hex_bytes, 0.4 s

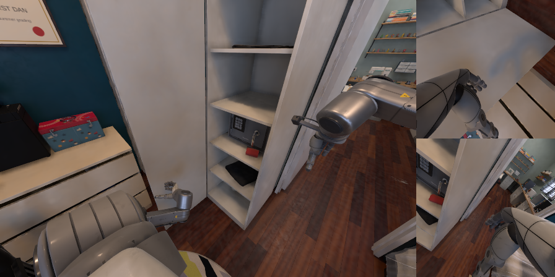R 372 331 382, 0 100 0, 71 0 70, 104, tips 9 -10 133, 25 112 135, 7 113 135, -11 113 131. L -287 756 545, -95 28 12, -22 -34 -91, 94, tips 10 3 134, 25 -107 136, 6 -108 135, -11 -108 132. Camera 1409, 0 54 84, 100 0 0

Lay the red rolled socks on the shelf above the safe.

8018008008008008000008008008008008008008008008008008008007536453BF98D99075E1EC8047EC8037FF8108017FF80E800801818800
